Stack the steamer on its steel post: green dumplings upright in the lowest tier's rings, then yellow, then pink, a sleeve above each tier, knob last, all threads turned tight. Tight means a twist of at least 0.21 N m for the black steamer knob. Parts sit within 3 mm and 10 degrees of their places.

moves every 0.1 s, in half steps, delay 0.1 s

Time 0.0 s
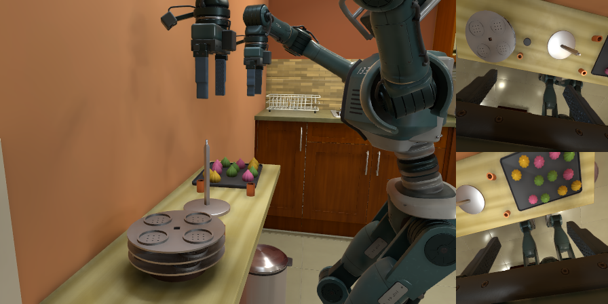C513 R518519510499600500524500597110e559474573 L492515424500600500524500597110e557466388

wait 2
L501500497
L502498495501502502500
L503498492500504504500
L504496489500504504500
L505496487500504504500e515498490
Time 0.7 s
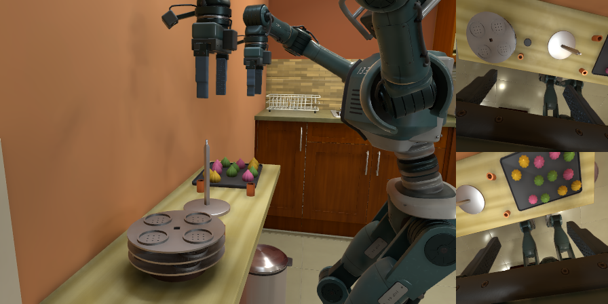C513 R518519510499600500524500597110e559474573 L492515423498600500526501597110e559467386

L505496482501506506500e519498489
L506496481499508507500e522504485
L508496480500510509500e522508482
L507496479500510509500e525508479
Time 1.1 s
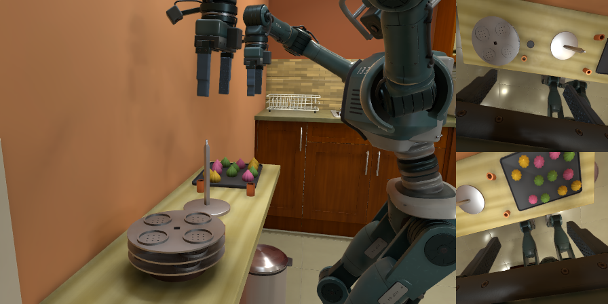C513 R518519510499600500524500597110e559474573 L493514420494600500530502595110e562467384

L509496478500512509500e527510478
L509496478499514512500e529514477
L510498479500514513500e530518474
L511500481500516513500e531520473
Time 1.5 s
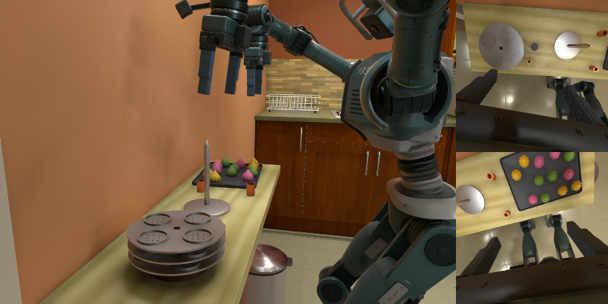C513 R518519510499600500524500597110e559474573 L495513414485599501540505592110e570471377

L510502484500520513500e530524474
L510502488499522516500e529530472
L510504493499522516500e529532472
L510504497499524516500e525536474
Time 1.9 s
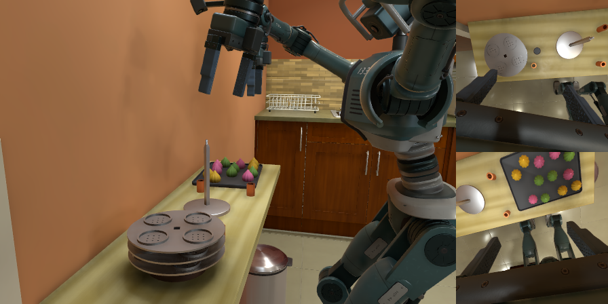C513 R518519510499600500524500597110e559474573 L498513411474596504553511584110e576477371

L506506504498528519500e523540475
L505506511497530521500e520544477
L502504517498532523500e514546480
L494504523497532526500e509548482
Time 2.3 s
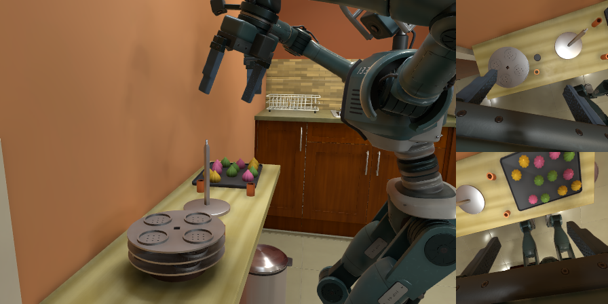C513 R518519510499600500524500597110e559474573 L499514412461591510568521571110e581487366

L484504530499532530500e501554484
L468502536502530535500e496554487
L449498541503526543500e489550492
L434498542507522546500e482550495
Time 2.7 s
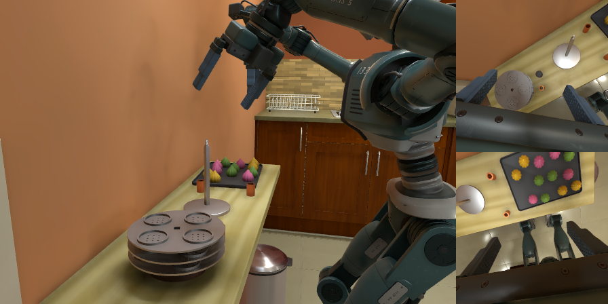C513 R518519510499600500524500597110e559474573 L494515419443579522575539554110e580499363

L425496539509518545500e477546498
L423494538510514544500e476536501
L427494538510514544500e477530503
L434494543509516545500
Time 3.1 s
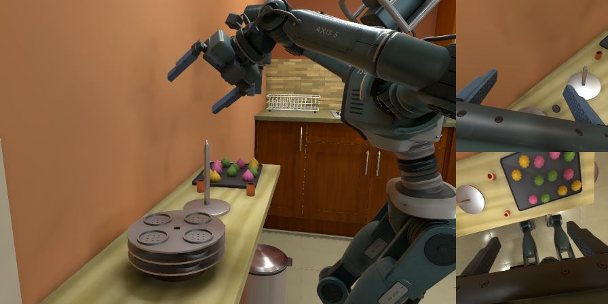C513 R518519510499600500524500597110e559474573 L480514427425557534566558548110e575506363

L442488551508520547500
Re500500500 L454480560502524555500e473520509
L470460566493528563500e471510510
L486430580482536582500e467512510
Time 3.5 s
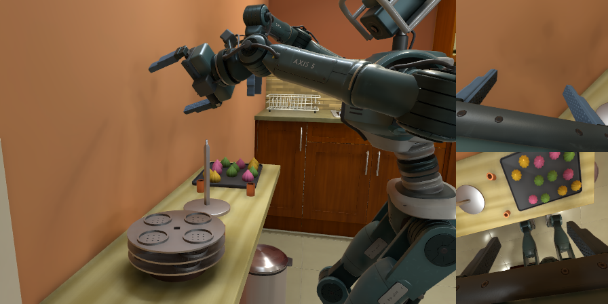C513 R518519510499600501524500597110e559474573 L467510439416523549546579540110e568514365

L508420576473534585500e470510511
L526414563467530587500e476504510
L543412557462526590500e480498510
L555420553459522589500
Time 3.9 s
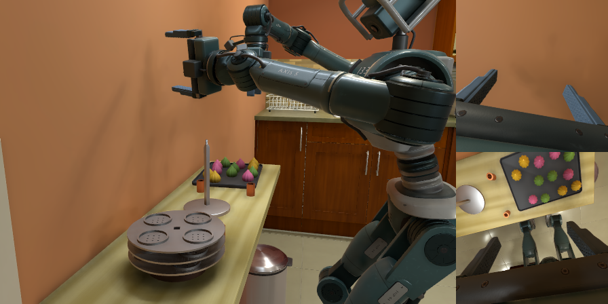C513 R518519510499600500524500597110e559474573 L470492456431483570491599514110e562515368

L563434551455520589500
L568454547452520588500
L571474545450520589500
L569494542448520585500
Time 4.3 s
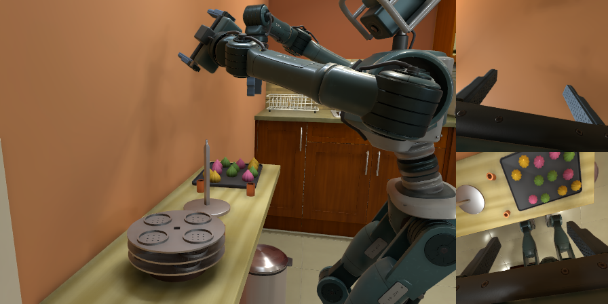C513 R518519510499600500524500597110e559474573 L482480466456473586436576491110e559513369

L566516539446520585500
L562540532442522582500e490486507
L557558521439526581500e490482507
L548574508438530577500e490484507
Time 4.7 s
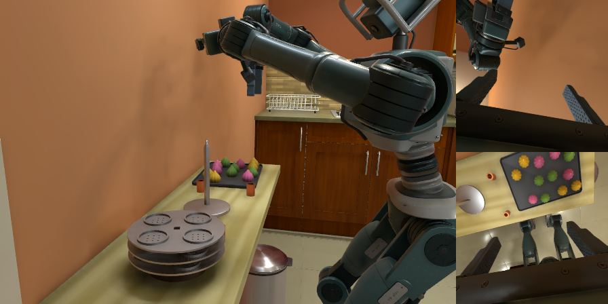C513 R518519510499600500524500597110e559474573 L499485475487498599401506487110e556510371

L539584492436532569500e492484506
L530584479438534559500e490484507
L523582466440534554500e492486506
L516578454442532546500e495484504
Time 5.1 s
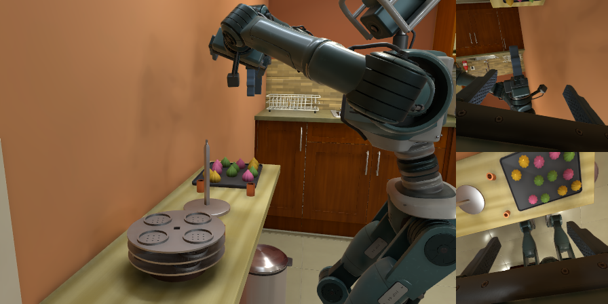C513 R518519510499600500524500597110e559474573 L507503472502542591412458522110e554507372

L509570446444532541500e495484504
L504560440447532533500e494486505
L501550435449530527500e495486504
L500542433452526524500e497488504
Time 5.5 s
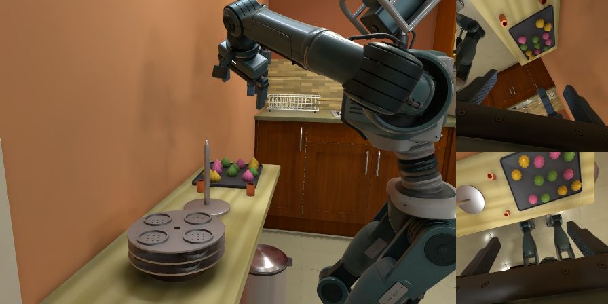C513 R518519510499600500524500597110e559474573 L509517461505573569434451556110e554504373

L499532434456524519500e497490504
L497524435458522514500e497488504
L496516437461520510500e497486504
L497510444464516509500e499486503
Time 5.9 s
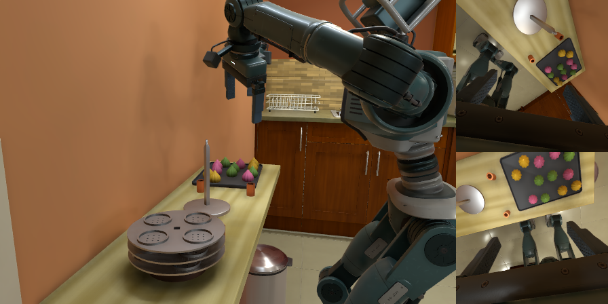C513 R518519510499600500524500597110e559474573 L508524446503592539454467582110e553502373

L499506447470514506500
L499502452473512504500
L498500459475510503500
L498498465479508503500
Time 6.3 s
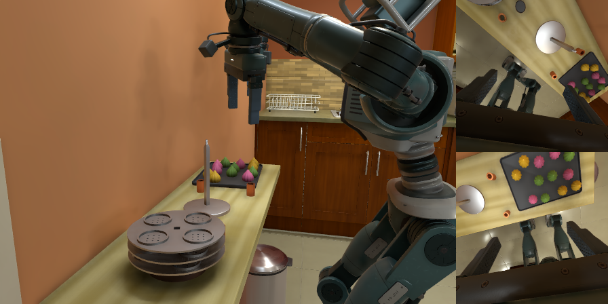C513 R518519510499600500524500597110e559474573 L508526433501599513467488594110e553499374

L501496470483506502500
L502496477487506502500
L499498485491504500500
L498500492
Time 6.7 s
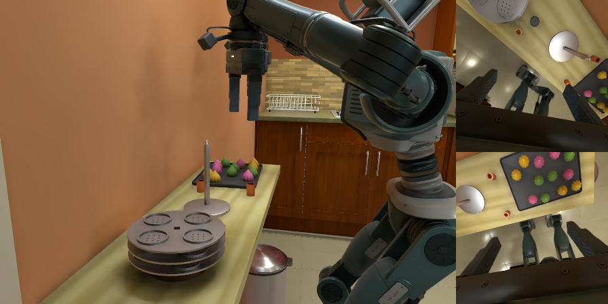C513 R518519510499600500524500597110e559474573 L508525427500600502472498596110e553499374

L499500498498500501500
hold
L502500499
hold
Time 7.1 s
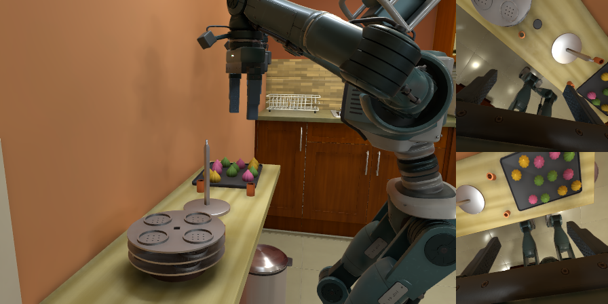C513 R518519510499600500524500597110e559474573 L508525426500600500472500596110e553499374

L500500500
R501500502
B500501500
R502500504 B500502500
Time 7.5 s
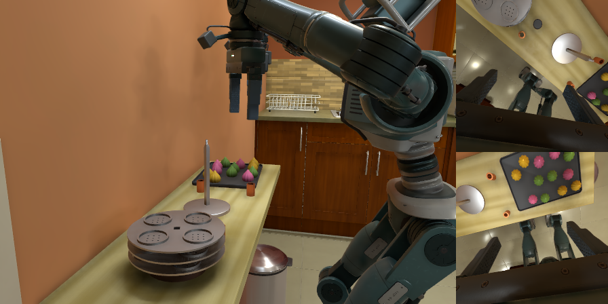C513 R518519510499600500524500597110e559474573 L508525426500600500472500596110e553499374

R503500505 B501504500
R504500507 B501505500
R503500510 B501505500
R503500512 B501505500
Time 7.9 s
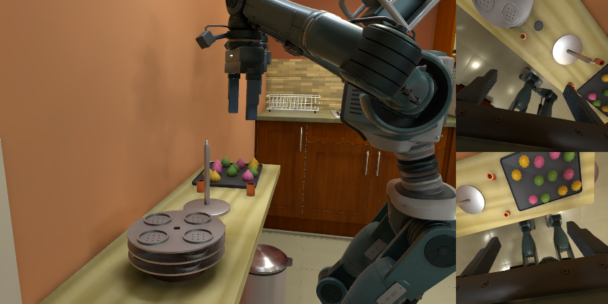C513 R518519510499600500524500597110e559474573 L507525424500600500472500596110e552499372

R506500513 B501506500
R507500514 B501508500
R507500514 B501509500
R506500517 B501509500
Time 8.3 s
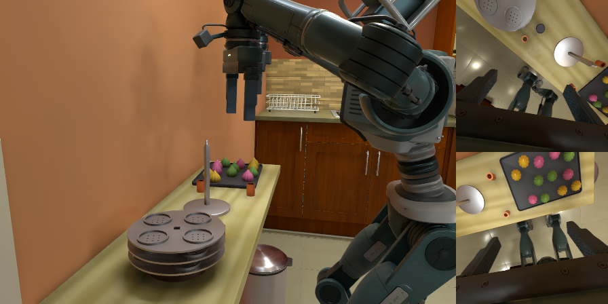C513 R518519510499600500524500597110e559474573 L506525421500600500472500596110e551499370

R507500519 B501510500
R508500521 B502511500
R508500521 B502511500
R509500522 B502512500
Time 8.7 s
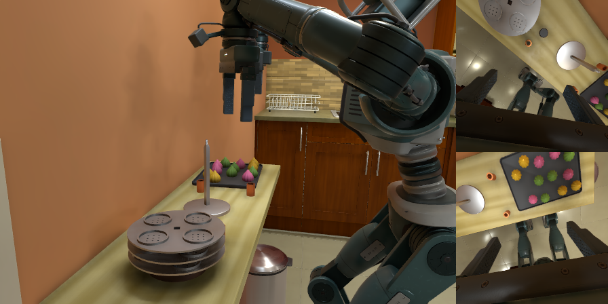C513 R518519510499600500524500597110e559475573 L504525417500600500472500596110e550499366

R510500524 B502513500
R511500523 B502514500
R510500524 B502514500
R511500526 B502514500
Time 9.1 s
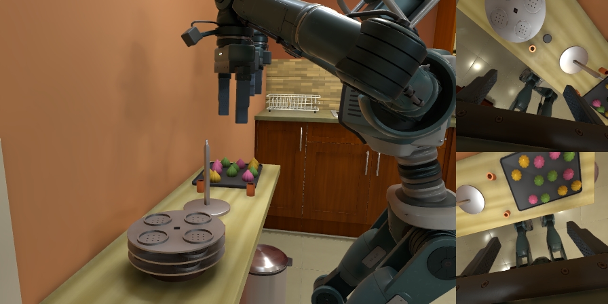C513 R518519510499600500524500597110e559476572 L502525411500600500472500596110e547499359

R511500528e518496522 B502514500
R511500528 B502515500
R511500528 B503516500
R512500530 B503516500
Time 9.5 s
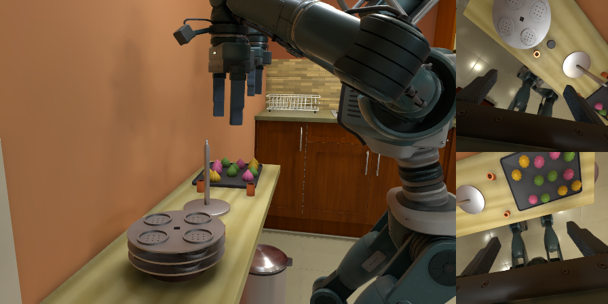C513 R518519510499600500524500597110e560475572 L500525405500600500472500596110e545499354

R511500530 B502516500
R512500530 B502516500
R515500531 B503517500
R513500531 B503517500
